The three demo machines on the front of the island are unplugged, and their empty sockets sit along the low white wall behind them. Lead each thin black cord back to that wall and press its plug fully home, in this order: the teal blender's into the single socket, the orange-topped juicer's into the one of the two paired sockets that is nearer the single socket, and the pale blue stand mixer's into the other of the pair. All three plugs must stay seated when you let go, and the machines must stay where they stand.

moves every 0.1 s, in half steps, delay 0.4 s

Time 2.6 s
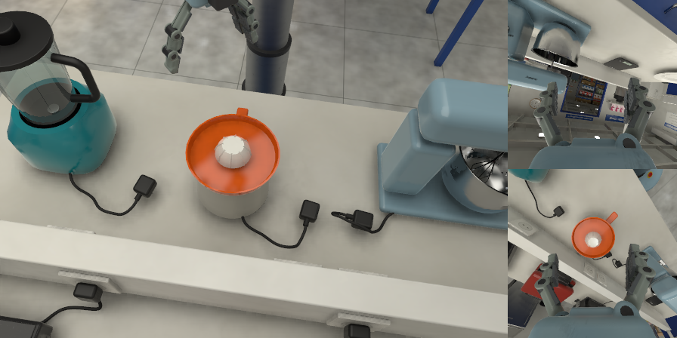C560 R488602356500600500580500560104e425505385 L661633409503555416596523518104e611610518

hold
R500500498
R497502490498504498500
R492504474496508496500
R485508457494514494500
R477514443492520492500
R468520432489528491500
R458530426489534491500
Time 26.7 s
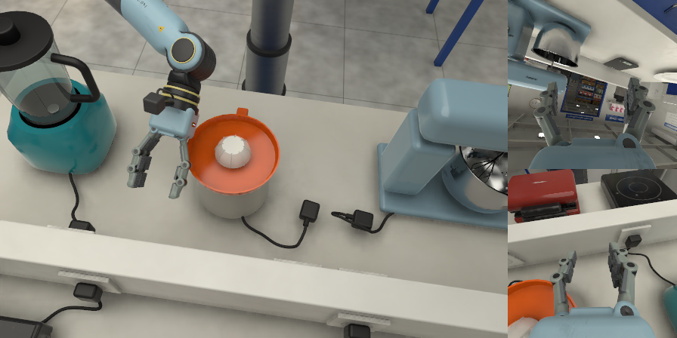C560 R466647324475554420405500530056e429602429 L661633409503555416596523518104e610610518

R597482508529500490500
R599486508527502490500
R599490512527502490500
R599492514527500490500
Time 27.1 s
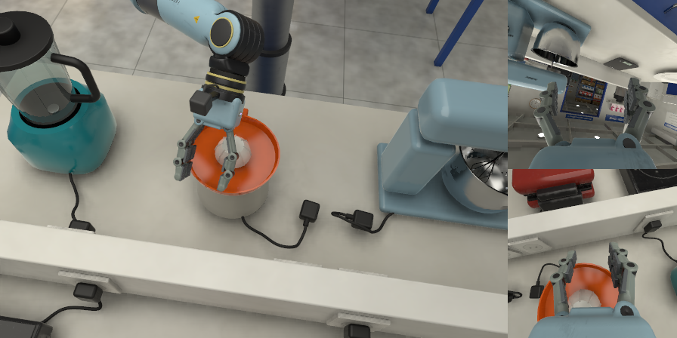C560 R486641325478571433405500531056e446609422 L661633409503555417596523518104e610610518

R599494514529500490500
R595494514529500490500
R587494513526500492500
R575494512520500493500
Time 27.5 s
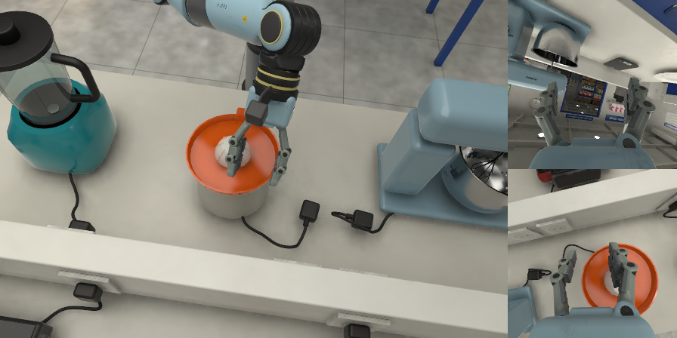C560 R508638326483585450405500532056e469612415 L661633409503555417596523518104e610610518

R553496509514500495500
R530498506510500497500
R512498503
R502498502
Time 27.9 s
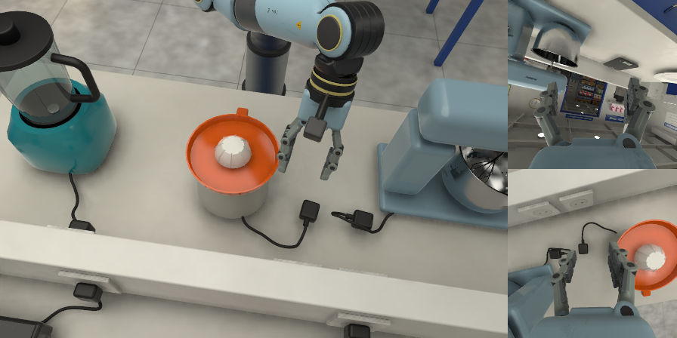C560 R528637329489594469405500532056e490608409 L661633409503555417596523518104e610610518

hold
hold
hold
hold
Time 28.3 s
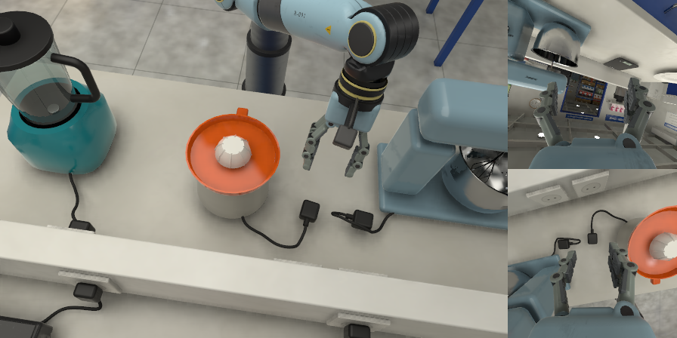C560 R536637330491597476405499532056e497605406 L661633409503555416596523518104e611610518

R498508500e498508500 L500506500e500508500
R498520500e498520500 L500520500e500520500
R500534500e498534500 L500534500e500534500
R500544500e498542500 L500544500e498542500
R500554500e498546502 L498554502e496544500
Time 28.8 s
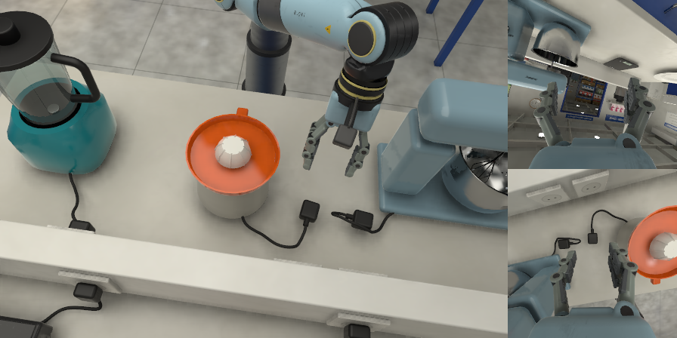C560 R536637330492597476405500532055e497605406 L661633409503555416596523518104e611610518

R500550500e498544502 L498548502e498542500
R500542502e498542500 L500540500e500542500
R500538502e498542500 L500538500e502542500
R500542500e498542500 L500542500e500542500
